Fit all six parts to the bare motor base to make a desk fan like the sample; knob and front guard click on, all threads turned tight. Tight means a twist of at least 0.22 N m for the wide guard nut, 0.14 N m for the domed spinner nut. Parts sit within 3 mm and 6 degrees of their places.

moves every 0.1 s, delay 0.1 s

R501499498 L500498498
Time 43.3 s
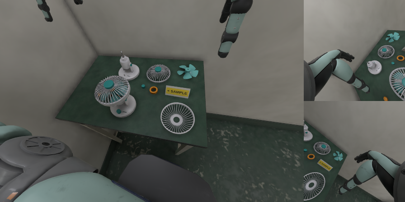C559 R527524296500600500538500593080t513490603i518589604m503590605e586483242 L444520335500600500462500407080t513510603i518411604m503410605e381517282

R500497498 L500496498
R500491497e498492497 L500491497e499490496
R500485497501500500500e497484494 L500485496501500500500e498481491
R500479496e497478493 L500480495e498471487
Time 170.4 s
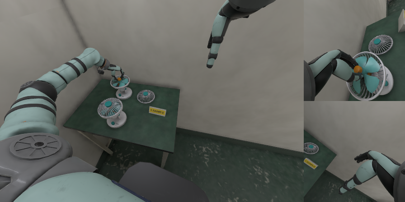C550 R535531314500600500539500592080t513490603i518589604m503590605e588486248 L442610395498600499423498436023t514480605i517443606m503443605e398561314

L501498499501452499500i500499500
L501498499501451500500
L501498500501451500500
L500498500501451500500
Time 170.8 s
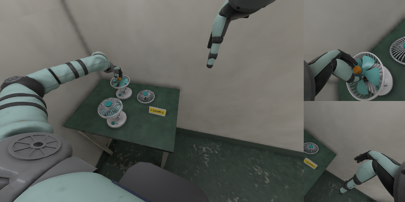C550 R535531314500600500539500592080t513490603i518589604m503590605e587486248 L442610395500600499488499401029t513482605i517439606m504440605e395555313

L500498499500450501500
L500497499500450502500e533506523
L500497499500451502500
L501498499500451501500
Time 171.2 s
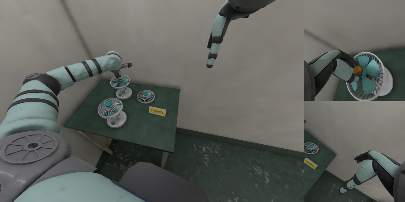C550 R535531314500600500539500592080t513490603i518589604m503590605e587486248 L442610396501600500560499420029t513482605i517440606m504440605e405558321

L501498499499454501500
L501497498499472502500
hold
hold
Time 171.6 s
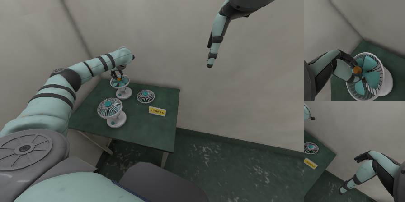C550 R535531314500600500539500592080t513490603i518589604m503590605e587486248 L441610396500600500595500469029t513482605i517440606m504440605e419559327

L500498498500499500500
hold
hold
Lt500496500i500504500m500503500
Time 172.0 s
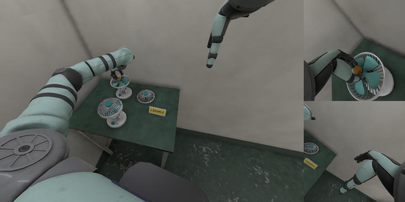C550 R535531314500600500539500592080t513490603i518589604m503590605e587486248 L442610396500600500596500471029t513482605i517440606m504440605e421559328

Lt500494500i500506500m500505500
Lt500494500i500506500m500505500
Lt500495500i500506500m500505500
Lt500500499i500501500m500505500
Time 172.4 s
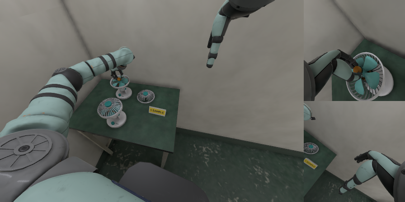C550 R535531314500600500539500592080t513490603i518589604m503590605e587486248 L442610396500600500596500470021t513477605i517444606m504444605e420559328

Lt500496499i500504499m500501500
Lt501488497i500508498m500502499
Lt501481494i500512496m500504497
L500498498500502500500
L500498498500512500500t501486496i499509497m500505498
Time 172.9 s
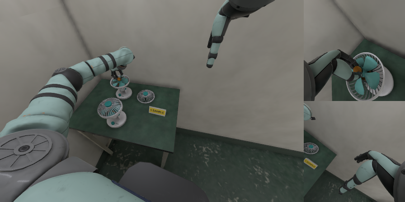C550 R535531314500600500539500592080t513490603i518589604m503590605e587486248 L442610396500600500596500470017t513476604i518447606m503445605e421559328

L500499498500524500500t500486496i499509497
L500499497500537500500t501484495i499510497m501506498
L500499497500547499500t500482494i499511496m501506498
L500500498500551499500t500481494i499512496
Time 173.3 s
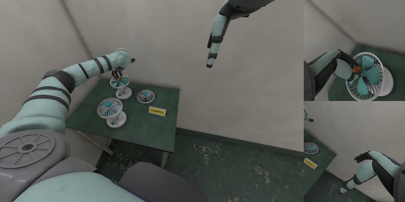C550 R535531314500600500539500592080t513490603i518589604m503590605e587486248 L442610396499600500580500439016t514475604i518447605m503446605e412559324

L500500498500552500500e468491479
L500499498500552500500
L500499499500553499500
L499499499500552499500
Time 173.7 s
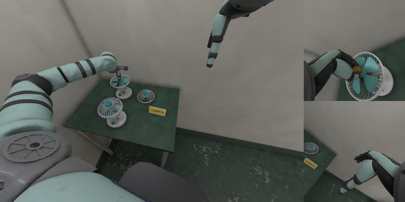C550 R535531314500600500539500592080t513490603i518589604m503590605e587486248 L442610396499600499513499401015t514475604i518448605m504446605e398556316

L499499499500552499500
L499499500500552499500
L499499500500552499500
L500499500500552499500
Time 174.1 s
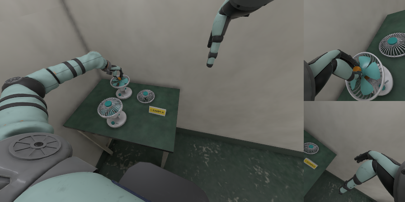C550 R535531314500600500539500592080t513490603i518589604m503590605e587486249 L442610395499600499438498421015t514475605i518448605m504446605e395557313

L500500500500550499500
L501500500500542499500
L502500499500531499500
L502500498500517500500t498481493m500506498
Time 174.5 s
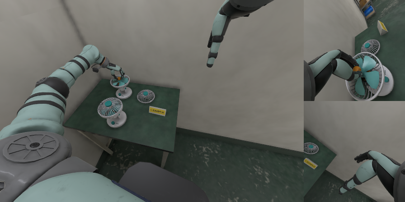C550 R535531314500600500539500592080t513490603i518589604m503590605e587486249 L442610396500600500402500482015t515475605i518448605m504446605e410563323

hold
hold
hold
L502499499500499500500t498486495i499508497m500505498
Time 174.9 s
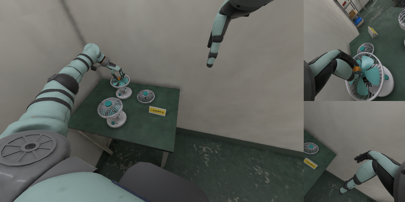C550 R535531314500600500539500592080t513490603i518589604m503590605e587486248 L442610395500600500400500497015t514475604i518448605m503446605e416563326

L502498499500496500500t499495499i500503500m500502500
L502498499500491501500t500501500i500499500m500499500
L501498499500484500500m500498500
L501498499500470500500t500501500i500498500m500498500
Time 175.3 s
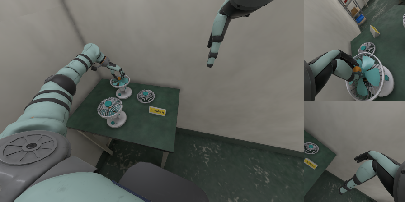C550 R535531314500600500539500592080t513490603i518589604m503590605e587486248 L442610395499600500401499490017t514477605i518448606m503446605e412563324

L501498499500457500500t500500499i500498500m500497500
L501498498501452500500t500503499i500494500m500495500
L502498498501451500500t499503499i500493499m500496500
L502498498501451499500i499495500
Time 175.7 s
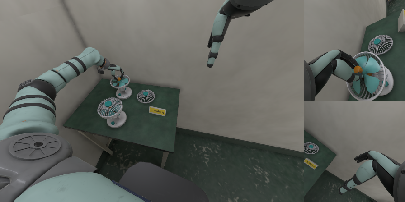C550 R535531314500600500539500592080t513490603i518589604m503590605e588486248 L442610395498600499423498436023t514480604i518444605m503443605e398560314

L502498499501451499500t499501500
L501498499501451500500
L500497500501451500500i500501500
L500498500501451500500
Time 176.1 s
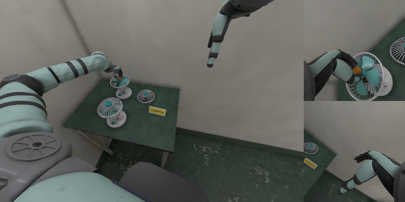C550 R535531314500600500539500592080t513490603i518589604m503590605e587486248 L442610395500600499488499401030t513482604i517439605m503440605e395554313

L500498499500451501500e527504521
L500498499500450501500
L501497499500450502500
L501498499499451502500
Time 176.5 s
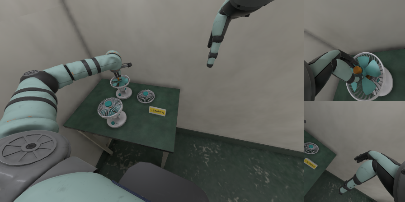C550 R535531314500600500539500592080t513490603i518589604m503590605e587486248 L442610396501600500559499419029t513482604i518440605m503440605e405556321

L501498499499455501500
L501497498499472501500
L501497497500490502500
L500498497
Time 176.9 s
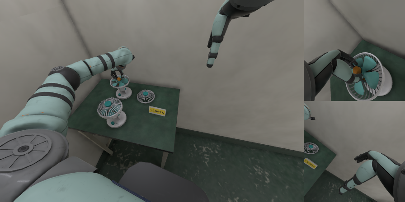C550 R535531314500600500539500592080t513490603i518589604m503590605e587486248 L442610396501600500595499468029t513482604i518440605m503440605e419557327

hold
Lt499498500i500503500m500502500
Lt499496500i500505500m500505500
Li500505500
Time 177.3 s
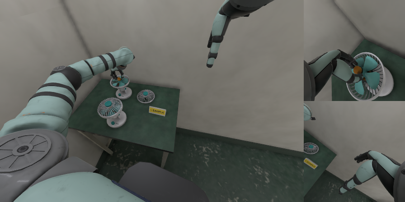C550 R535531314500600500539500592080t513490603i518589604m503590605e587486248 L442610396499600500595501470028t513482604i518441605m503440605e420557328

Lt500496500i500505500m500505500
Lt500496500m501500500
Li500500499
Lt500501500i500502500m500501500
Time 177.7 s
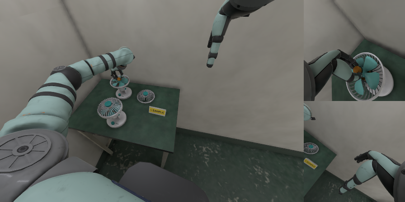C550 R535531314500600500539500592080t513490603i518589604m503590605e587486248 L442610396499600500595501470020t513477604i518445606m503445605e420557328

Lt501494498i500507498m500504499
Lt501487496i499512497m500506498
Lt502482494i499514495m500507497
L501498498500502500500t501484495
L501498498500512500500t501484495m500507498
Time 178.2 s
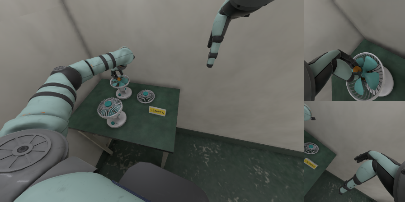C550 R535531314500600500539500592080t513490603i518589604m503590605e587486248 L442610396499600500595501469016t513475604i518447605m503445605e420557328

L501499497500523499500
L500499497500536499500t501487496i500510497m501506498
L501500497500547499500t500485496i499511497m501506498
L501500497500551500500t500484495i499512496
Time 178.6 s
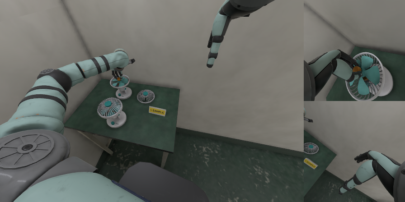C550 R535531314500600500539500592080t513490603i518589604m503590605e587486248 L442610396500600500574500432015t514475604i518448605m503446605e412558324

L500499497500552500500
L500500498500553499500
L500500498500553499500
L500499497500552499500
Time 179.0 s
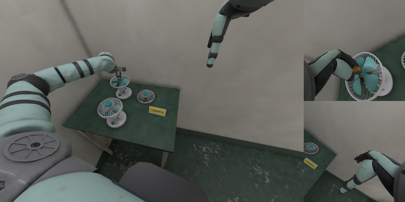C550 R535531314500600500539500592080t513490603i518589604m503590605e587486248 L442610395500600499502499400015t514474604i518448605m503446605e398555315

L499499498500552499500
L499499499500551499500
L499499499500551499500
L499499500500552499500t498484495i500510497m500506498
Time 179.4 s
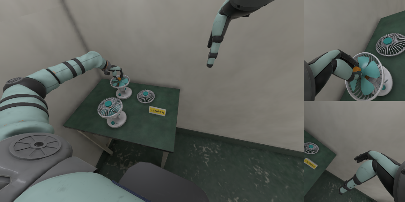C550 R535531314500600500539500592080t513490603i518589604m503590605e587486248 L442610395499600499431498428015t514475604i518448605m503446605e395557313

L499499500500550499500
L500500499500542499500
L501500499500531499500
L501499499500517500500
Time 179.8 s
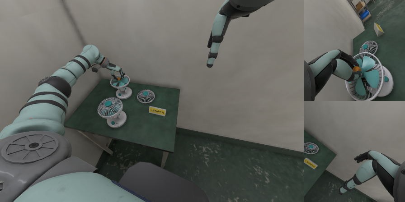C550 R535531314500600500539500592080t513490603i518589604m503590605e587486248 L442610395501600500401501488015t514475604i519449605m503446605e409563322

hold
hold
hold
L501499499500498501500t498492498i499505499m501503499
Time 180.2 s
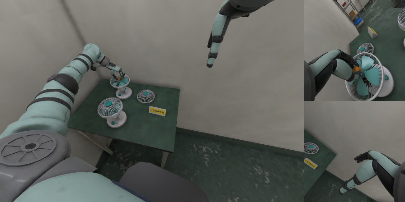C550 R535531314500600500539500592080t513490603i518589604m503590605e587486248 L442610395501600500400501497015t514475604i519449605m503446605e415563325

L502499499500495501500t501500500i500501500m500501500
L502498499500491500500t500501500i500499500m500499500
L501498499500484500500t500501500i500498500m500498500
L501498500500470500500t500501500i500497500m500497500e469496482
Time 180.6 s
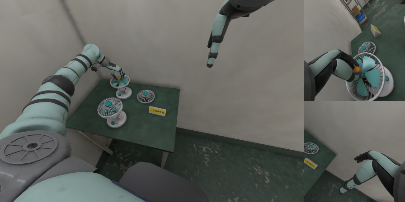C550 R535531314500600500539500592080t513490603i518589604m503590605e587486248 L442610395500600500401500486019t515478605i519447606m503446605e412563323

L501498499500457500500i500497500m500496500
L501498498500452500500t499503499i500494500m500495500
L501497498501451499500t499503499i499495500
L501497498501451499500i499496500
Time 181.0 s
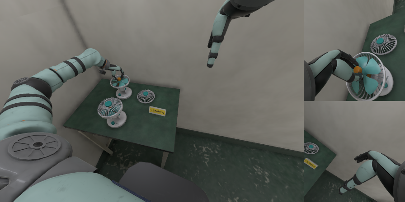C550 R535531314500600500539500592080t513490603i518589604m503590605e588486248 L442610395499600498429498429026t514480604i519443606m503441605e398559315

L501498499501452500500t499501500
L501499500501451500500
L501498500500450500500
L500497500500451501500
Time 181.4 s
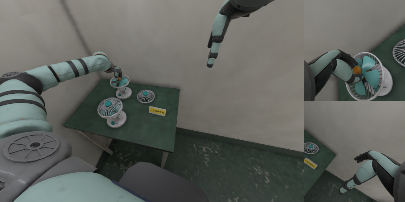C550 R535531314500600500539500592080t513490603i518589604m503590605e587486248 L442610395501600499497499400030t513482604i518440606m503440605e395552314

L500497500501451502500
L500498499501450502500t500499500
L500498499500450501500
L500497499499451501500
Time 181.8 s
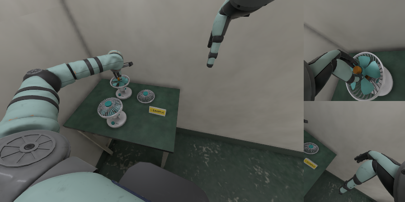C550 R535531314500600500539500592080t513490603i518589604m503590605e587486248 L442610396501600500567499426029t513482604i518440606m503440605e405555321

L500498498499455502500
L501497498500472502500
L501497498
L500498498499498501500
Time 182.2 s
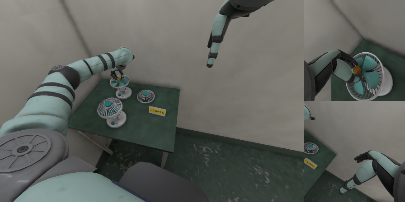C550 R535531314500600500539500592080t513490603i518589604m503590605e587486248 L441610396501600500595500469029t513481604i518440606m503440605e419557327

hold
L501498498
Lt499498500i500504500m500503500
Lt499496500i500506500m500505500
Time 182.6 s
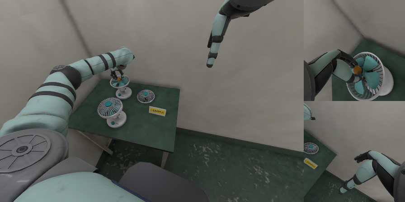C550 R535531314500600500539500592080t513490603i518589604m503590605e587486248 L442610396500600499595500470029t513481604i518440606m503440605e420557328

Li500506500
Lt500496500i500506500m500505500
Lt500497500i500501499m500505500
Lt500497500i500500499m501500500
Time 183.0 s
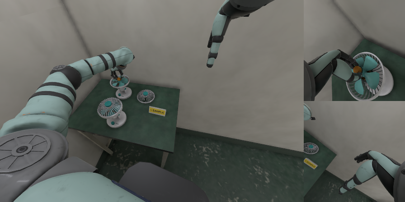C550 R535531314500600500539500592080t513490603i518589604m503590605e587486248 L441610396500600499595500470020t512477604i518445606m503444605e420557328

Li500505499m500501500
Lt501491498i499510498m500503499
Lt501486495i499514496m500507497
Lt501485495i499514496
L501498498500502500500t501484494i499514495m501507497
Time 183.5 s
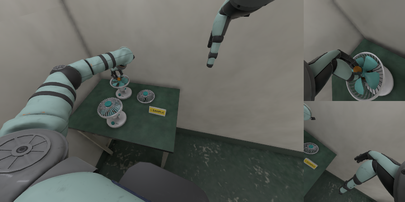C550 R535531314500600500539500592080t513490603i518589604m503590605e587486248 L442610396500600499595500470017t513476604i518446606m503445606e420557328

L501498498500512500500
L501499498500524500500
L501499498500537499500m500506498e471496487
L501499497500547499500
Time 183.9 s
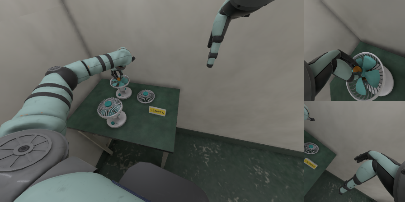C550 R535531314500600500539500592080t513490603i518589604m503590605e587486248 L442610396499600499588500453016t513475604i517447605m504446605e416557326

L501500497500551499500
L501500498500552499500
L501499498500552499500
L500499498500552500500
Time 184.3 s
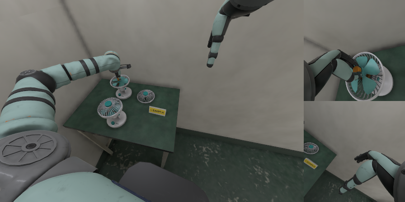C550 R535531314500600500539500592080t513490603i518589604m503590605e587486248 L442610396500600499532499405016t513475604i517447605m503446605e401554318

L499499498500551499500
L499499498500550499500
L499499499501550499500
L499499500500551499500
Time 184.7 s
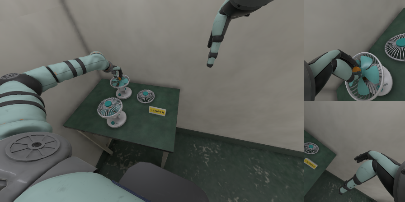C550 R535531314500600500539500592080t513490603i518589604m503590605e587486248 L442610395499600499456498410015t513475603i517449605m503446605e394553313

L499499500500552499500
L500499500500551499500
L500499500500542499500
L501499499500532500500t498484495i500511497
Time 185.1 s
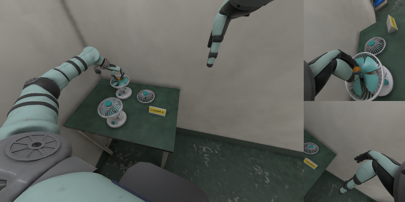C550 R535531314500600500539500592080t513490603i518589604m503590605e587486249 L442610395499600500405499468015t515475604i517449605m503447605e404562320

L501499498500518500500
hold
L501499499
hold
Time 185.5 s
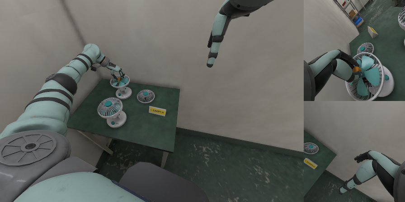C550 R535531314500600500539500592080t513490603i518589604m503590605e587486248 L441610395500600500400500497015t514476604i519449605m503447605e414562325

Lt498487496i499508497m501504498
L502499499500499500500t499495499i499503499m500502499
L502498499500496500500t500501500i500499500m500499500
L501497500499491500500t500501500
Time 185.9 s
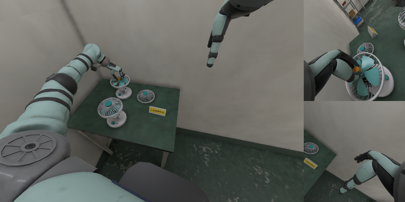C550 R535531314500600500539500592080t513490603i518589604m503590605e587486248 L442610395500600500400500497016t514476604i519449605m503447605e414562325

L501497499499485500500t500501500i500498500m500497500
L500498499500472500500t500501500i500498500m500497500e470496483
L500498499501458500500t499503499i500494499m500495500
L501497498501452500500t499503500i500492500
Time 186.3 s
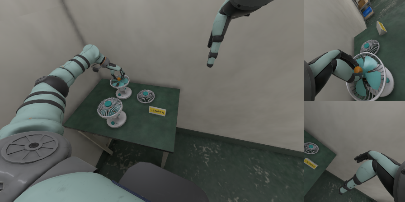C550 R535531314500600499539500592080t513490603i518589604m503590605e587486248 L442610395499600499405499470022t515480604i519447606m503444605e405561320

L501498497501451499500t498504500i499494500m500497500
L501498498501451499500t499501500
L502498499500451500500t499499500
L502498500500452500500
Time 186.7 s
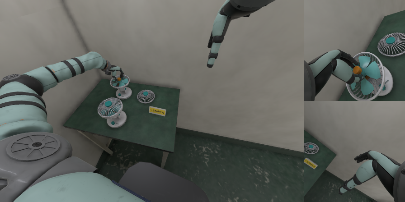C550 R535531314500600500539500592080t513490603i518589604m503590605e588486248 L442610395499600499450499413030t513483604i518440605m503441605e395553313

L500498500501451500500
L499497500501450501500
L500497500501450501500
L500497500501450501500
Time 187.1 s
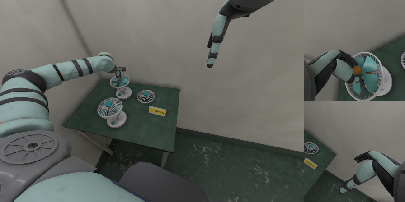C550 R535531314500600500539500592080t513490603i518589604m503590605e587486248 L442610395501600499523499403029t513482604i518440605m503440605e399552316

L500498499500451502500
L500497499499451502500e541504523
L500497499499453502500
L501497499500470502500
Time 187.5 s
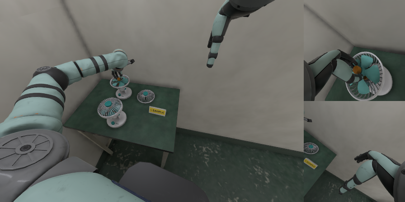C550 R535531314500600500539500592080t513490603i518589604m503590605e587486248 L442610396502600500584499445029t513482604i518440605m503440605e413555325

L501497498500489502500
hold
hold
Lt500499501i500503500m500501501
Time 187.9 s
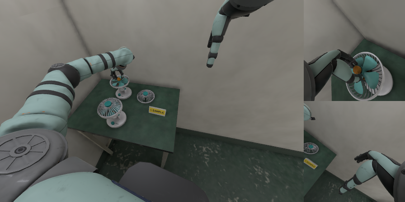C550 R535531314500600500539500592080t513490603i518589604m503590605e587486248 L441610395500600500595500470029t513482604i518440605m503440605e420555328

Lt500496501i500505500m500504501
Li500506500
Lt500494500i500506500m500506500
Lt500494500i500501500m500506500
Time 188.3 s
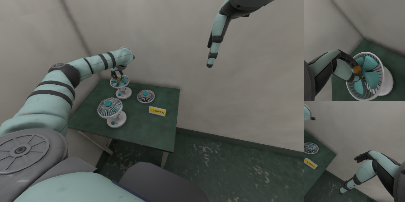C550 R535531314500600500539500592080t513490603i518589604m503590605e587486248 L442610396500600500595500470023t513479605i518444606m503443606e420555328

Lt500494499m500501499
Lt500497499i500504499m500503499
Lt500490497i500510498m501505498
Lt501484495i499514496m501508497
Lt501481493i499515495m501509496
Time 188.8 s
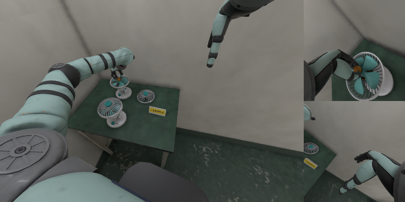C550 R535531314500600500539500592080t513490603i518589604m503590605e587486248 L441610396500600500595500470017t513475605i518446606m503445606e420555328

L501498498500501500500
L501498498500510500500m500508497
L501499498500522500500
L501499498500536499500
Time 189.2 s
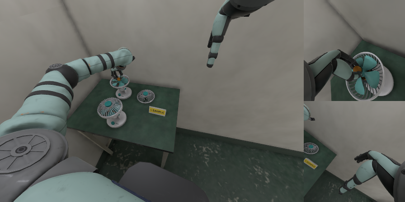C550 R535531314500600500539500592080t513490603i518589604m503590605e587486248 L441610395499600500591500459016t513475604i518447606m503446605e418555327

L501499498500546499500
L501499498500551499500
L501499498500552499500
L501499498500552499500e474491481
